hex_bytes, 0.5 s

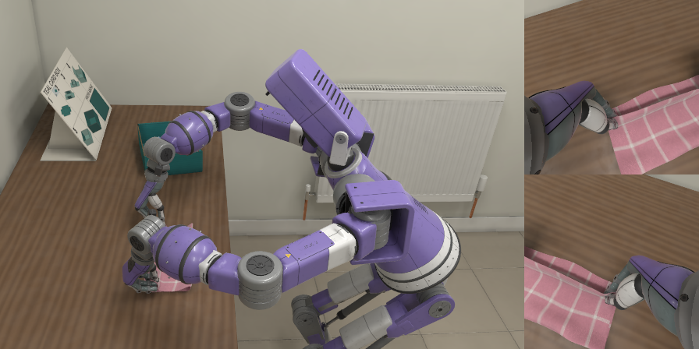R -241 1020 1298, 50 83 -26, -87 49 -8, 0, tips 14 41 124, 21 49 125, 2 48 126, -13 47 122. L -224 1020 1068, 43 83 35, 87 -49 8, 0, tips 14 -42 124, 21 -53 126, 5 -48 126, -12 -47 122. Base. Camera 1051, 3 54 84, 100 -6 0

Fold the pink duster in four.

7F8843810878808820FFF8008008008008008008008008008008008007FF7C38227858047DCFFF800800800800800800800800800800800800800800800
